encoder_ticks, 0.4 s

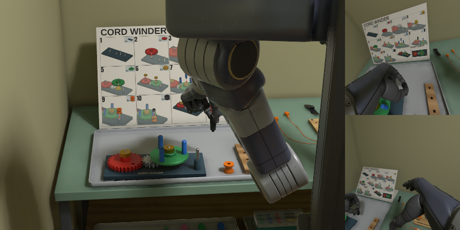R joints -4 33 -1 100 37 -73 12, 567 -13 1089, 16 68 -72, 92 15 35, 96, tips 15 -12 123, 21 106 124, 4 106 125, -13 107 122, -28 104 102. L joints -40 31 63 102 -17 -75 13, 545 254 920, 21 -27 -94, -80 -60 0, 4, tips 15 -34 124, 16 -61 125, 7 -45 62, -10 -42 57, -22 -42 51. Torso joints 612. Base. Camera -781 150 1499, 91 14 -40, 15 -99 -1
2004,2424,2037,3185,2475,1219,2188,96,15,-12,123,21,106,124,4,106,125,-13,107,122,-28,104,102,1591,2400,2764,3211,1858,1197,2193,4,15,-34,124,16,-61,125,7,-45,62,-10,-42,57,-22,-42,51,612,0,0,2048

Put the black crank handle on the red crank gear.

2004,2425,2037,3184,2474,1219,2189,96,15,-12,123,21,106,124,4,106,125,-13,107,122,-28,104,102,1719,2351,2806,3281,1997,1125,2046,0,16,-41,122,17,-54,123,7,-45,62,-10,-44,56,-21,-41,51,612,0,0,2048
